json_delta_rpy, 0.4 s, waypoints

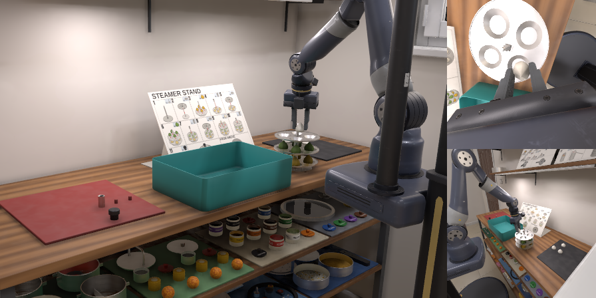R 462 36 168, 13 -13 -98, -75 -66 -1, 29. Base. Camera -952 1121 543, 85 -47 -26, -48 -88 3

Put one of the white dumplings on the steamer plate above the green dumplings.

{"arm": {"position": {"x": 8.9, "y": 8.3, "z": -4.6}, "rotation": {"roll": 0.4, "pitch": 0.0, "yaw": 0.0}, "grip": 0.25}, "base": {"forward": 0.0, "left": -0.1, "turn_left": 0.0}}
